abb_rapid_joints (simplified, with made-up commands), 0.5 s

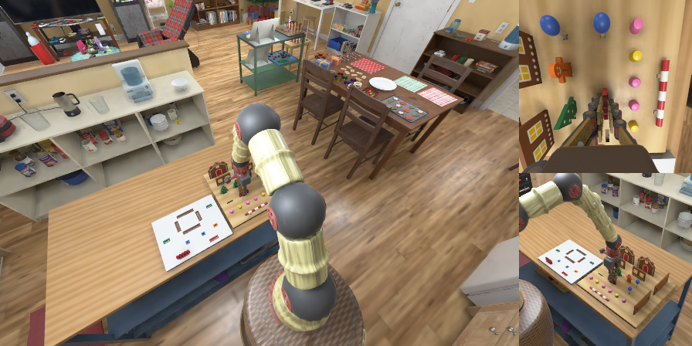R joints 15 33 34 86 1 27 78, 589 -143 902, 0 0 -100, -100 6 0, 7. Torso joints 361. Base. Camera 41 145 1846, 50 -36 -78, -58 -81 0
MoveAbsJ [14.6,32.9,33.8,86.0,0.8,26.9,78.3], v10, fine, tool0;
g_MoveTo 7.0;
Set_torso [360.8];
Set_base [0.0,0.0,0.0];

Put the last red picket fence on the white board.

MoveAbsJ [11.6,26.0,34.1,91.7,0.7,27.7,81.4], v150, fine, tool0;
g_MoveTo 0.3;
Set_base [-0.1,-0.2,0.0];
